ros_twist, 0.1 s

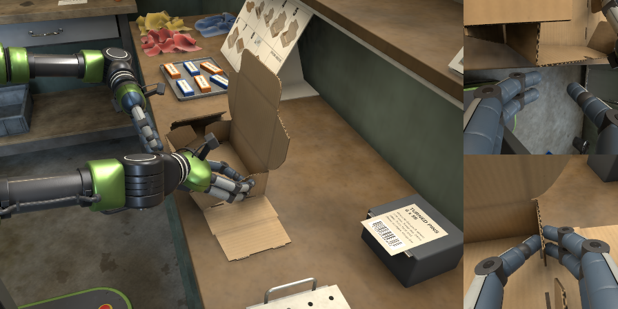R 534 -101 44, 87 -2 -50, -1 -100 2, 0, tips 0 -6 145, 12 9 146, -12 10 147. L 380 82 46, 26 -65 -72, -7 -75 65, 32, tips 0 40 147, 12 -8 147, -12 -9 147. Base. Camera 343 -656 554, 23 77 -60, 96 -29 0

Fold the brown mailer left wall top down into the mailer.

right_twist: {linear: {x: 0.001, y: 0.007, z: -0.006}, angular: {x: 0.03, y: -0.22, z: 0.00}}
right_gripper: {position: 0.000}
right_thumb: {thumb_x: 0.000, thumb_y: 0.000, thumb_z: 0.000}
right_index: {index_x: 0.000, index_y: 0.000, index_z: 0.000}
right_middle: {middle_x: 0.000, middle_y: 0.000, middle_z: 0.000}
left_twist: {linear: {x: 0.060, y: 0.001, z: 0.013}, angular: {x: 0.00, y: 0.00, z: 0.00}}
left_gripper: {position: 0.031}
left_thumb: {thumb_x: 0.000, thumb_y: 0.000, thumb_z: 0.000}
left_index: {index_x: 0.000, index_y: 0.000, index_z: 0.000}
left_middle: {middle_x: 0.000, middle_y: 0.000, middle_z: 0.000}
cmd_vel: {linear: {x: 0.000, y: 0.000}, angular: {z: 0.00}}
